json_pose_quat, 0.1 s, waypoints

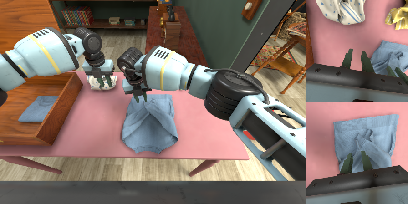R 556 54 81, 3 -10 -99, 12 -99 10, 26. L 617 223 118, 0 -1 -100, -1 -100 1, 26. Base. Head 0 52. Camera 184 0 536, 62 0 -79, 0 -100 0
{"right": {"position": [0.556, 0.054, 0.081], "rotation": [0.050, 0.997, 0.060, 0.011], "gripper": 0.026}, "left": {"position": [0.617, 0.223, 0.118], "rotation": [0.004, 1.000, -0.004, 0.002], "gripper": 0.026}, "base": [0.000, 0.000, 0.000], "head": [0.000, 0.908]}

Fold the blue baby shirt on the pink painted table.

{"right": {"position": [0.517, 0.062, 0.088], "rotation": [0.035, 0.998, 0.056, 0.005]}, "left": {"position": [0.630, 0.197, 0.108], "rotation": [0.004, 1.000, -0.004, 0.003]}, "head": [-0.006, 0.907]}
